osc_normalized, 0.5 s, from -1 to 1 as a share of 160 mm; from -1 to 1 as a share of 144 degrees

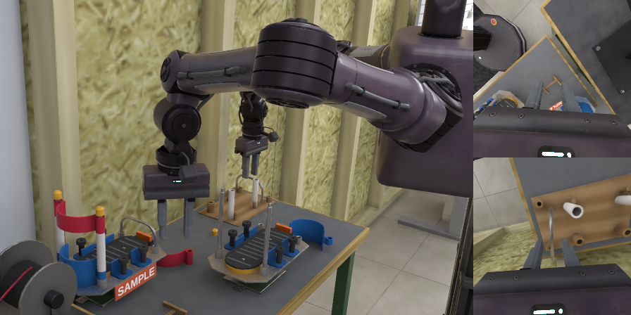R 541 -509 85, 0 0 -100, 40 92 0, 33. L 465 298 278, 0 -1 -100, 87 50 0, 32. Base. Camera 114 1161 760, 26 -90 -34, -96 -29 5

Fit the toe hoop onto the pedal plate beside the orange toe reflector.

[0.000, -0.003, -0.099, -0.001, -0.002, -0.021, 1.00, 0.000, 0.000, 0.000, 0.000, 0.000, 0.000, 0.42, 0.000, 0.000, 0.000]
